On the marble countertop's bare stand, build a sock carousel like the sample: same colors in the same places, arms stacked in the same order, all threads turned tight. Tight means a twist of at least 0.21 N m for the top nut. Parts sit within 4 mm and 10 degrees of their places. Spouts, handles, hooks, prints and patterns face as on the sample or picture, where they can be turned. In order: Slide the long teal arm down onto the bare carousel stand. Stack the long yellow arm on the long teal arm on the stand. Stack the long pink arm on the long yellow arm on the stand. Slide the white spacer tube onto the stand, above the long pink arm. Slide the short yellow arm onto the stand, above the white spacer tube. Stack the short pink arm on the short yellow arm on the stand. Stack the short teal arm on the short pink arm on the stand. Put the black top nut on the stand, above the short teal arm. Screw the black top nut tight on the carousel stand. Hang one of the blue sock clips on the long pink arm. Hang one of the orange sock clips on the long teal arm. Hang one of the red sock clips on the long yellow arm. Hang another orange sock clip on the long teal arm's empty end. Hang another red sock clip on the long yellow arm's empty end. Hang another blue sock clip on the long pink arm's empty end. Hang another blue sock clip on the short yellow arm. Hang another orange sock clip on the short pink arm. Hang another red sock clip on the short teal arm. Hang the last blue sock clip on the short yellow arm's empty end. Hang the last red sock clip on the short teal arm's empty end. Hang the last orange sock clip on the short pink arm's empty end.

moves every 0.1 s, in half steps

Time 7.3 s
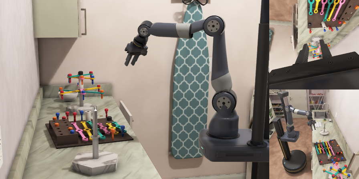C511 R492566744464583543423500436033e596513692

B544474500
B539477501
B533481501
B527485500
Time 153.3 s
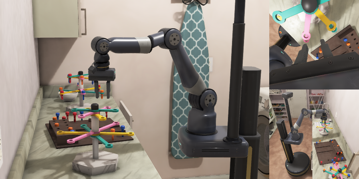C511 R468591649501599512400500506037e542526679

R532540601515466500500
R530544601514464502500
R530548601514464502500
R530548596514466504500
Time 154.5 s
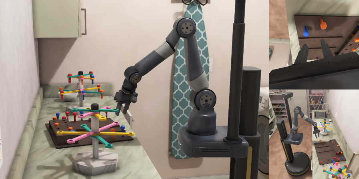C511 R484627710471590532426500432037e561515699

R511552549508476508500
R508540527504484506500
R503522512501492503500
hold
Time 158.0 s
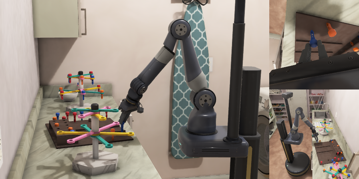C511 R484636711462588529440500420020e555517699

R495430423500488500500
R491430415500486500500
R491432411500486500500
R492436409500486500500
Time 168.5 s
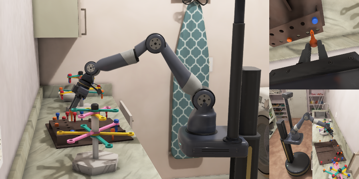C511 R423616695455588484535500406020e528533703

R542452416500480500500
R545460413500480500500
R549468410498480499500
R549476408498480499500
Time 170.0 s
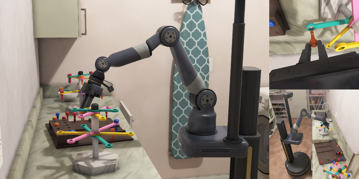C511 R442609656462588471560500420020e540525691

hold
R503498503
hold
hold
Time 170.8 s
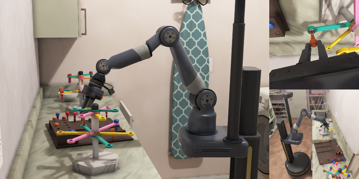C511 R443612657462588470562500421020e540525691

R502536501
R502532501
R504518502
hold
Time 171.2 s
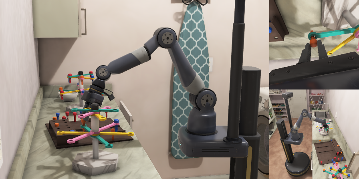C511 R443619657462588470562500422020e537527691

hold
hold
R502506501
R501514498
R503518499
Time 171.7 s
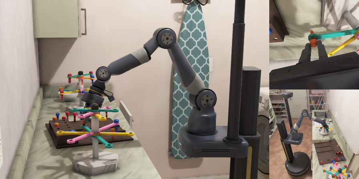C511 R443621657463588470562500422020e536528690

R502514501
R501506503
hold
hold
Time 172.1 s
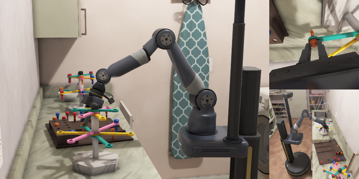C511 R443623657462588470562500422020e536528690

R504500502500500500517
hold
R502500501
hold
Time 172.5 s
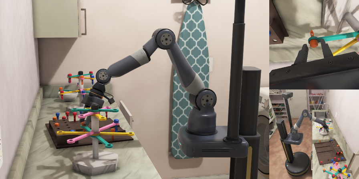C511 R443623657462588470562500422037e535528690

hold
hold
R501484503
R502472505
R501474513
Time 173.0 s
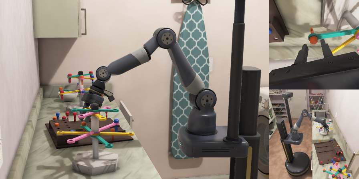C511 R443619657462588470562500422037e537527691

R497484521
R493492532
R490494543
R486494562
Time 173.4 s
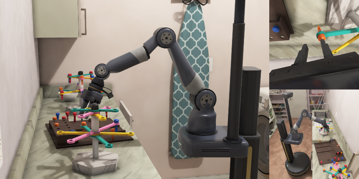C511 R441618665463588470562500422037e537527693

R483496582500502500500
R479500598500508500500
R475502607500514500500
R472502612501518503500
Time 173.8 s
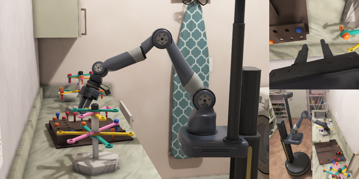C511 R435618687460588472556499417037e534528701

R475504611502520501500
R476506610500522500500
R475510611500522500500
R473510611500522500500
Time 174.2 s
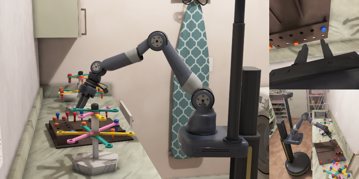C511 R429620711457588479542499409037e530532710

R473510611500522500500
R475510611502522501500
R475512611502522501500
R475514611500522500500
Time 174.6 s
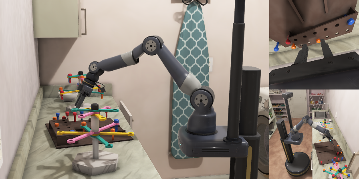C511 R422622735454588487527499404037e525538719

R476514610500520500500
R475516611502522501500
R474518609502522501500
R475520605502520501500
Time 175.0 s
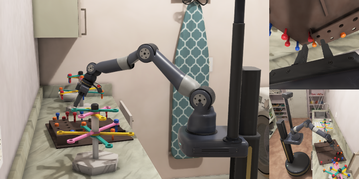C511 R416627760453588494511500401037e519549730

R477522606501520503500
R479526602499520502500
R479530591500520500500
R485532568502516501500
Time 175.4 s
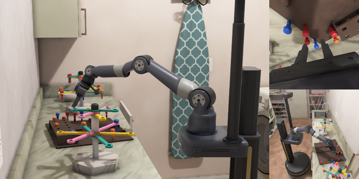C511 R411633781452588502496500400037e513565740

R491530540502510501500
R496514518
R500504504500502500500
hold
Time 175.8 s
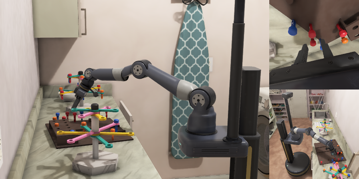C511 R410636785452588503493500400037e511572743

hold
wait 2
R502498496
hold
hold
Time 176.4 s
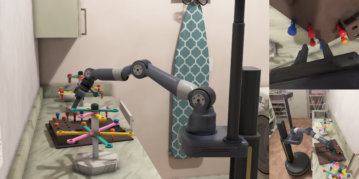C511 R410636784452588503493500400037e511572743

R503498499
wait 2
R504516500
R508532501
R506538501
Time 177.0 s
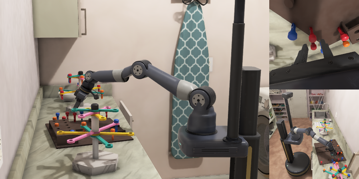C511 R411641785452588503493500400037e511572743

R502528501
R503516499
hold
R503498499
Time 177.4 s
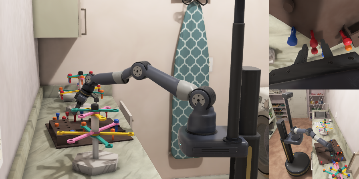C511 R411645785452588503493500400037e511574743

hold
R501498498500500500462
hold
R503498499
hold
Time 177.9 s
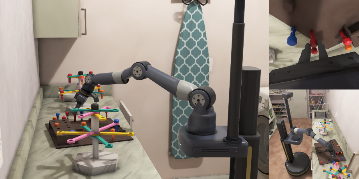C511 R411645785452588503493500400021e511574743

hold
hold
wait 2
R505484493
R514470484
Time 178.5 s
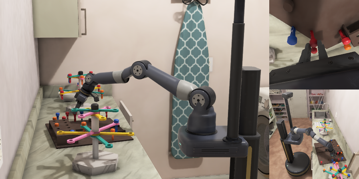C511 R411643784452588503493500400020e511572743

R529462460499498502500
R545464439500494500500
R555462426500492500500
R560466419500494500500
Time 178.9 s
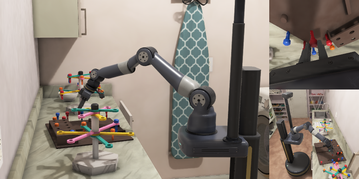C511 R421635770451587501497500400020e518554736

R559468415500494500500
R560470413499492497500
R562472414499492497500
R561472416498492499500
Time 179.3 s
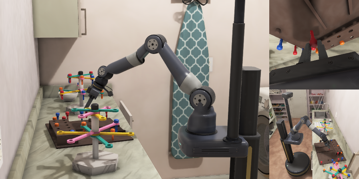C511 R434629751452587499502500400020e529537726

R559472415498492499500
R558474414500494500500
R558474412500494500500
R558474412498492499500
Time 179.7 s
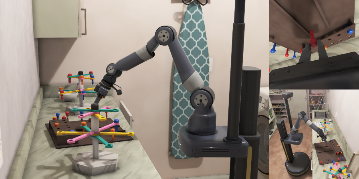C511 R447623732451587496507500400020e541525716

R558474412498492499500
R558476412498492499500
R557476411500492500500
R556476413500492500500
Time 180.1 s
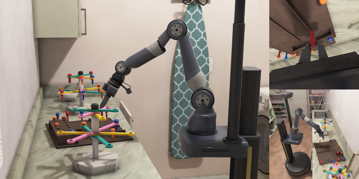C511 R460618713452587493513500401020e554518707

R554476412498492499500
R554478412498494499500
R556478409498494499500
R554478408498492499500
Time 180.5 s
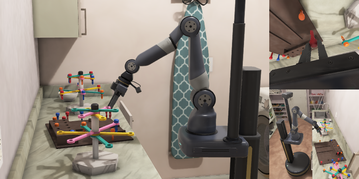C511 R472613693452587491518499402020e567514701

R553480410498492499500
R551482409498492499500
R549480408498492499500
R549482408498492499500
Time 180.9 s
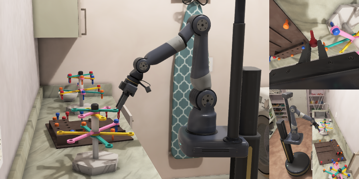C511 R483609673453587488523499403020e578512699

R548484405498492499500
R547484403498492499500
R545484404501492498500
R541488402501492498500
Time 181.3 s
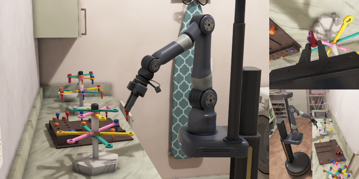C511 R494606651454588486529499404020e582512699

R537492401498492499500
R530494402498492499500
R519498401498492499500
R505506408498494499500
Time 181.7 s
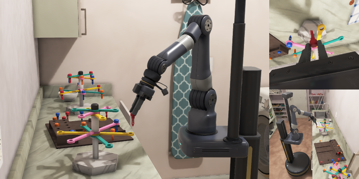C511 R499605630455587483534499406020e578512693

R493510431498494499500
R485512454
R488508482
hold
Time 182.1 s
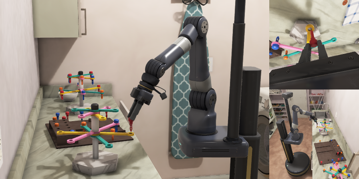C511 R497607621455588481536498407020e573514686

hold
R501498503
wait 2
R500498504
R499498506
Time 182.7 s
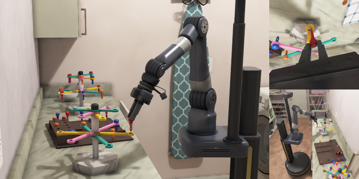C511 R497607621455587481536498407020e573514686

hold
hold
hold
R500510504
R499520506
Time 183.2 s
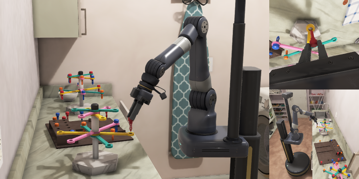C511 R497608622455587481536498407020e572514686

R498528504
R499532502500498500500
R501534503
R501530503
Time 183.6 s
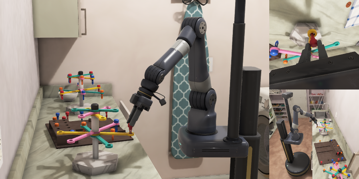C511 R496615622456588481536498407020e570515683

R501518503
hold
hold
hold
R502506501
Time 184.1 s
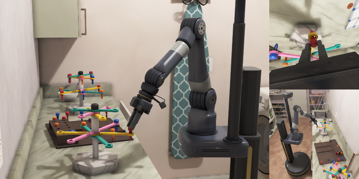C511 R496617622456588481536498407020e569515682

R503514499
R500516500
R499514502
R501508503
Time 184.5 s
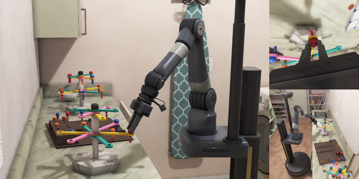C511 R496621622456588481537498407020e567516681

hold
hold
hold
R501500503500500500517
hold
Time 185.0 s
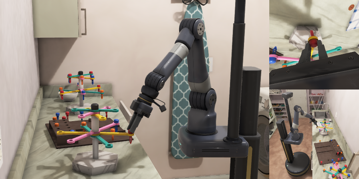C511 R497621622455587481537498407023e567516681

hold
hold
hold
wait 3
R501486503
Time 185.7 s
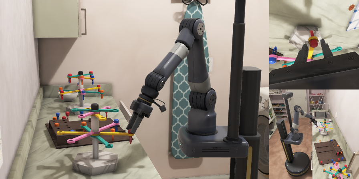C511 R497621622455587481537498407037e567516681

R504476506500502500500
R510480513
R515488520501504498500
R519492530501506498500
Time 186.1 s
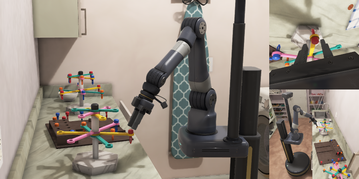C511 R498617624456588482535499406037e570515684

R519492541501506498500
R517492560502508496500
R510494577502512495500
R498500593502514495500
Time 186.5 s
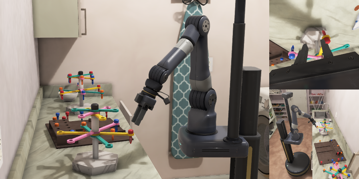C511 R502616636457589486528499404037e576513691

R487506604502514495500
R475510607502516495500
R468512608502518495500
R462516606503516493500
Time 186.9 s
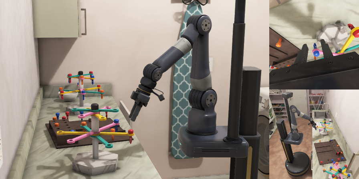C511 R497618659460591492517499401037e578512696

R457520603503516493500
R451524601502516495500
R449526600501518494500
R447530595501518494500
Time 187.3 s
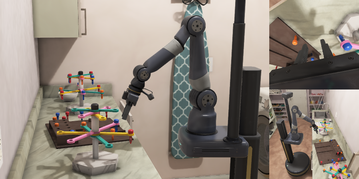C511 R487623681464593497505499400037e570513697

R447534590502516495500
R449540585502514495500
R454544574502514495500
R466544553502512496500
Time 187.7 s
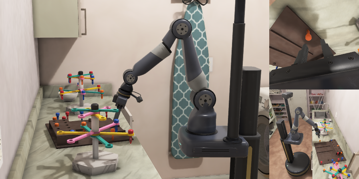C511 R476632699469595502493500400037e554517700

R482538531502508496500
R494522515501504498500
hold
hold
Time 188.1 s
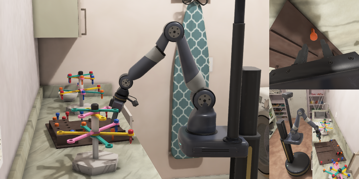C511 R473637703471596503490500401037e548520701

hold
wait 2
R501500498
hold
hold
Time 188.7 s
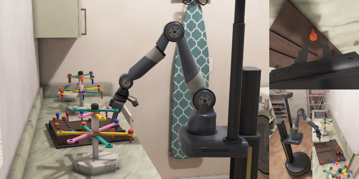C511 R473637703470595503490500401037e548520701

R502498501
hold
R502502501
R502516501
R502532501
R502536501
